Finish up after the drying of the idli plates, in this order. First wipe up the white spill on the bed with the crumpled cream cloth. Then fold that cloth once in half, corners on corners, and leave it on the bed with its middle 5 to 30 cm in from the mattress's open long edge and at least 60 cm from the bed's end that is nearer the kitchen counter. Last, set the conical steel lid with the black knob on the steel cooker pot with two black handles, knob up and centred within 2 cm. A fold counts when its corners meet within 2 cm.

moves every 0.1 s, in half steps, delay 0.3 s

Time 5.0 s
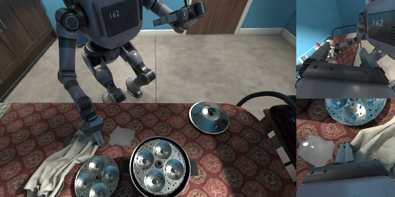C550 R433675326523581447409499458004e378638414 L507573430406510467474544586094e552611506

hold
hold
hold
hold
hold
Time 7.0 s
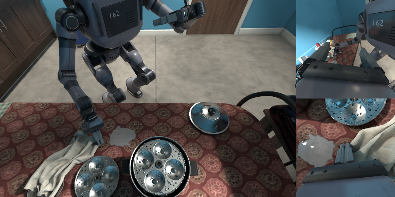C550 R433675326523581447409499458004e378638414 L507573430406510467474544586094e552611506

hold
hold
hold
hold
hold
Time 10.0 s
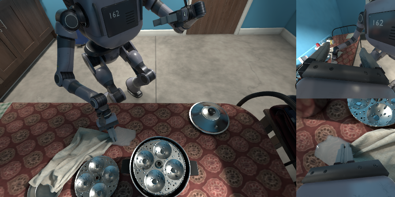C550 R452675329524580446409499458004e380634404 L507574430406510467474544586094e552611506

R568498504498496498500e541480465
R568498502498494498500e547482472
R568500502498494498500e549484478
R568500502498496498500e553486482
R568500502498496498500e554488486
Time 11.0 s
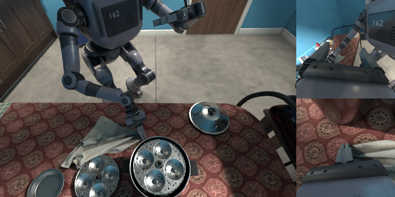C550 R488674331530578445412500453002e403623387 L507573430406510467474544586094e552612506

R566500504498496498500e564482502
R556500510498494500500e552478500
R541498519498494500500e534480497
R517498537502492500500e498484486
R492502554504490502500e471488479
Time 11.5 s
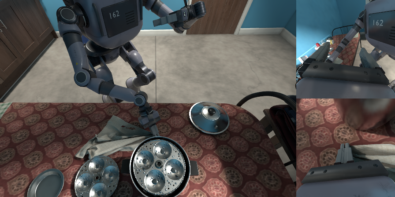C550 R505674331533576444413500450002e420619387 L507574430406510467474544586094e552612506

R476502561504488502500e457496481
R476502565504488502500
R476502563504488504500
R476500563504490504500
R476500563504490502500
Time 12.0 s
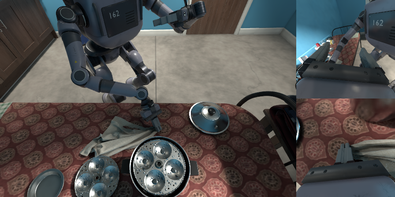C550 R506674343537577448418500443002e418615384 L507573430406510467474544586094e552611506

R476500563504488502500
R476500563504488504500
R476500563504490504500
R478500563504490502500
R478500561504488502510
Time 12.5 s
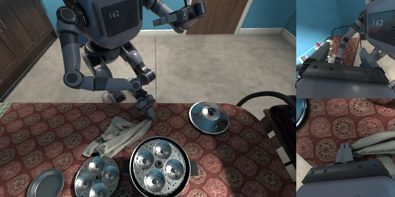C550 R500674359539579454424499435002e409618383 L507574430406510467474544586094e552611506

R480500555504490502506
R485500544502492502524
R491500526
hold
hold
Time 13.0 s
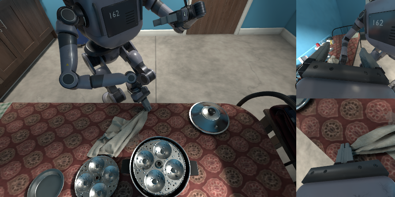C550 R495674375542582460431500428002e402619384 L507574430406510467474544586094e552611506

hold
hold
R500496500500500500504
R496474500e496486488
R490452498
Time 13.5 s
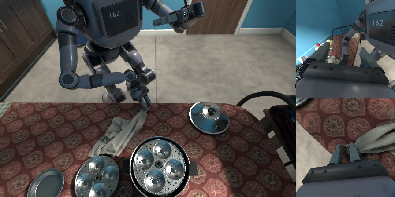C550 R494674377542582460432500427026e401620384 L507574430406510467474544586094e552611506

R480442497
R468446495502504500504
R446460486504518502500
R427476482504530504504
R413488477504536504500
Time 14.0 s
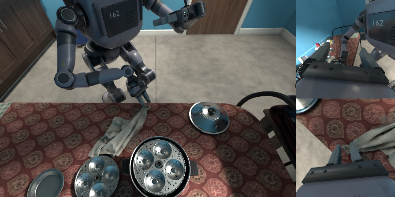C550 R491664377542582460431500427034e399616381 L507574430406510467474544586094e552611506

R407494477506538504504
R405496475506538504500
R403496477506538504504e440472498
R403496477506538504500
R411496479506536504500
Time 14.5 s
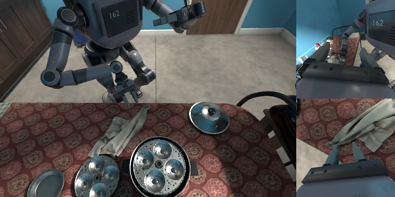C550 R470659372528584454414501449042e387612380 L507574430406510467474544586094e552611506

R442498486504522504500
R478500495
hold
hold
hold
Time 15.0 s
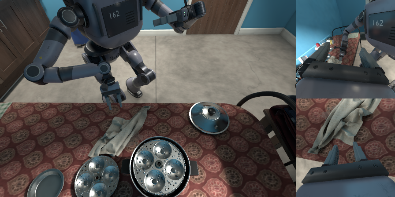C550 R450658368513587452403500474046e373605380 L507574430406510467474544586094e552612506

hold
R498520486498486498495
R497540474494472496490
R493548470494464496500
R493546474494464498489
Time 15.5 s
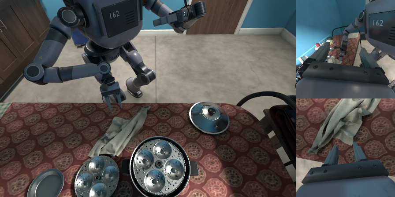C550 R450658367513587452404500473046e373605380 L507574430406510467474544586094e552612506

R493544480496472498500
R496542488498482498500
R498538494
R500534498
R500520500
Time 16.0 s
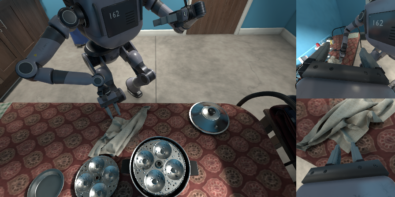C550 R448669361527584454414500449034e365602382 L507574430406510467474544586094e552612506

hold
hold
R500506500500500500490
hold
hold
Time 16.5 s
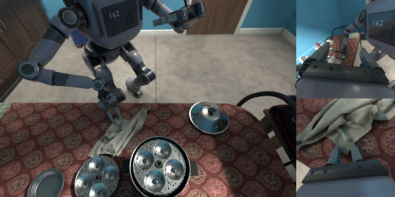C550 R448675360529584454416500446034e365603383 L507574430406510467474544586094e552612506

hold
R504506504502500498497
hold
R502506504502500498490
hold
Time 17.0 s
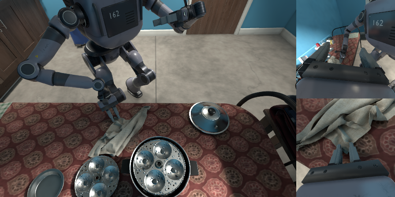C550 R447675359529584453416499446025e365603383 L507574430406510467474544586094e552612506

hold
R502506502502500500494
R502506502502500500494
R504504504502500500495
hold
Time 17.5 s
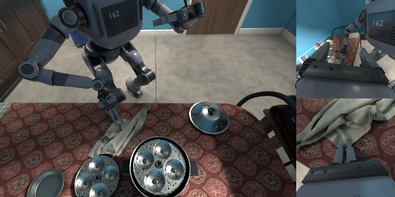C550 R447675359529583453416499446004e365603383 L507574430406510467474544586094e552612506

hold
hold
hold
hold
R508504514
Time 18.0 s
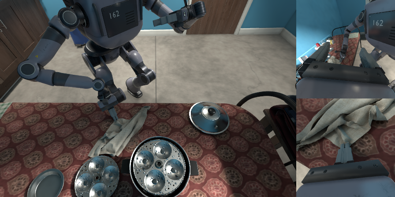C550 R447675360529584453416499446002e365603383 L507574430406510467474544586094e552612506

R513500534
R520498549504498498500e520498489
R519498539e535468465
R507498518e542444453
R498498512e543440457
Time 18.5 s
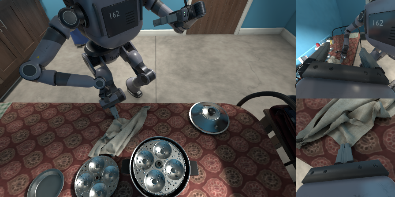C550 R449675362529583453416499446002e366605384 L507574430406510467474544586094e552612506

R498498514502500502500e539446465
R500498514502500504500e543456471
R500500512e541464477
R500500512e537470483
R503500516500500502500e543470483 L498504498502498500495
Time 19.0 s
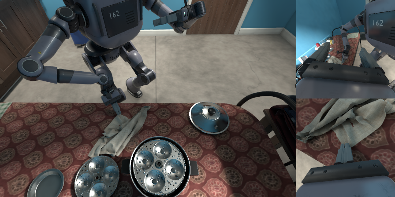C550 R451674369530584455416501446002e376593374 L507573430406510467474544586094e552611506

R511498528e577458478 L492526488508490496500
R521496539e587468483 L485552477516482495489
R533496537498504500500e568502494 L481566471522476493500
R543500531500508500500e550530504 L477572469524474493494
R551502524500510500500e554532506 L477572469526474493500
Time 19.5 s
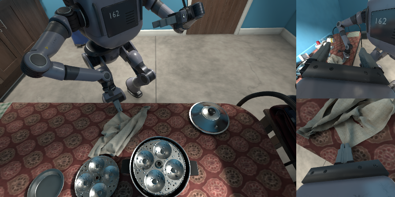C550 R454674374530584455416500446002e389584369 L506577428408513463471542586083e552612507

R555500518500510500511 L479572469524474493495
R544500513500508500500 L481572469524472491500
R528500509500504500528 L481572469524472491494
R512498504 L479572469524474493500
R504488500 L479574471524474493494
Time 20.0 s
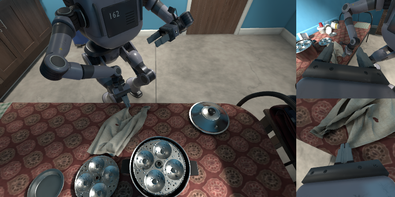C550 R466674381526584452412500452002e405588369 L500596420420528447453525585072e551615512

R498466496500500500500 L479572473524474491500
R494448490 L481570473524474491494
R483450471 L481570471524472493500
R468464451498500500503e440460492 L479572471526472493495
R454482428498498500500 L477568471526472491500e469518461
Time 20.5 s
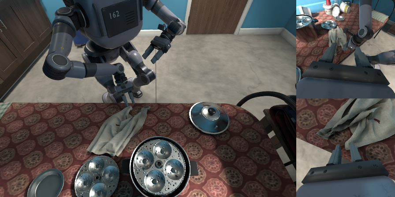C550 R468669381526584452412500453030e408587369 L495615412437546438435511575054e550616511

R447492416498498500504e398484507 L475564471524474491496e449534458
R443496410500498498500e389496516 L469564469518480495500e435546462
R441496408498498498506e395498523 L465560467512486496500e429546466
R443496408e411494525 L461558465508492496500e423546471
R441498408498498500500e429490526 L457554463e417544477
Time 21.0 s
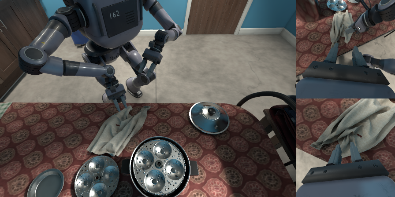C550 R457662365526584452412500452032e390579368 L489633405455564437419501559045e542621502

R443498408 L453552462e413540479
R443498408498498498503 L451550460498500500496e413532481
R443496408498498498500e455498523 L447548458e413524479
R445496412498498500500 L451544462e429512478
R464498445498498500500 L469526475e475498483
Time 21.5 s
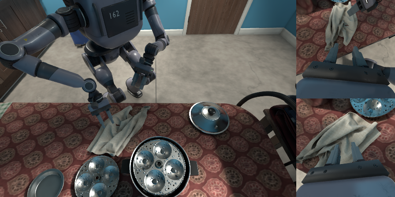C550 R442661341528583451413500451039e368577374 L478647395459567438417500555045e522633495

R487498480 Le516488489
R496498496 L498502498e530486493
R479498467 L482518485e496494486
R460498435 L463534471e475492475
R466498443498498500500 L467528475e479492477
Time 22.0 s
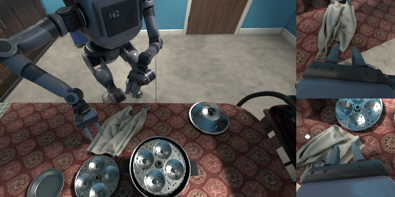C550 R432660327529582451414500449039e361576378 L469654388459567438416500555041e510634490

L488510490
hold
hold
R482530499502512500495 L504530490502494500496e498498496
R466560497502524500493 L511558478502490500495e500492488
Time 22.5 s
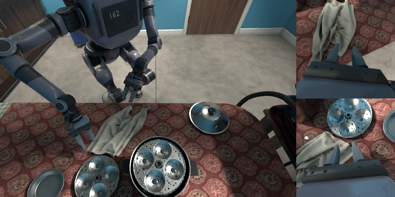C550 R426660318529582451414500448039e360575378 L464659384459567438416500555041e508633486

R468568499502522500500 L511564478500492500500e500492488
R484550499500512500500 L506550488e502494492
R492540500 L502538496e500496496
R498532502500502500500 L500530500e502496496
R500518502 L500518500e504496498
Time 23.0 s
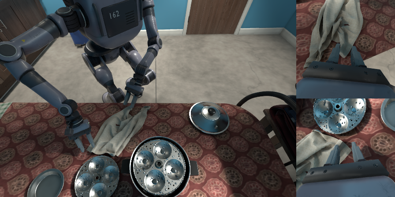C550 R420670317523582448408500460032e363578377 L465670380462567436414500551036e508631484

L502508500500498500497e504498498
R500512502502500502489 L502508500502498500490
L500508500502500500490
R494512500500500502497 L498508502
R494512500500500502490 L496508502502500500497
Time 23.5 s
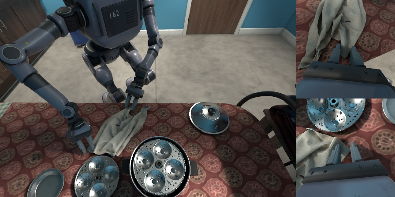C550 R420674317523582447408501461021e365581376 L466674380463566435413501550026e509630483

hold
R492514498502500504509 L498508502
hold
L498508502502502500503
R498512502
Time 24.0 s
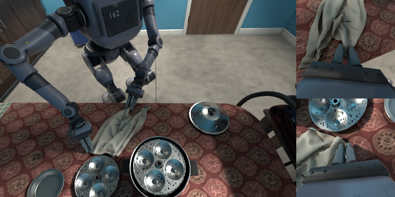C550 R421674317524581447408501461012e365581376 L466674380463566435413501550020e509630483

hold
hold
hold
R498512502502500502490 L500508500502500500490
L500508500502500500490
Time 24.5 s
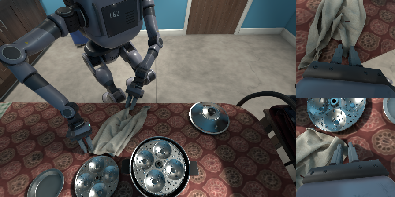C550 R420674317523582447408500461020e365581376 L466674380463566435414501550023e509630483

L500508500502500500490
hold
R494512500500500502497 L498508502502500500497
hold
R492514500500502502504
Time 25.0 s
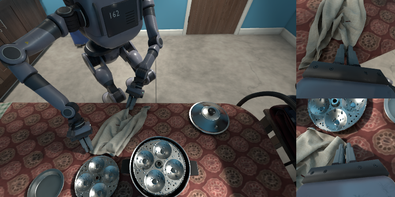C550 R420674317523582447408501461011e365581376 L466674380463566435414501550014e509630483

hold
R492514500502500504500
R492514500502500504500
R496514500502500502495 L498508502502500500494
R496514500502500502495 L498508502502500500494
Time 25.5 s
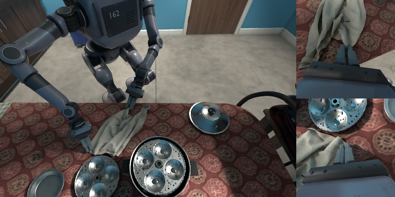C550 R421674317524581446408501461006e365581376 L466674380463566435414501550012e509630483

R496514500502500502495
hold
hold
hold
hold
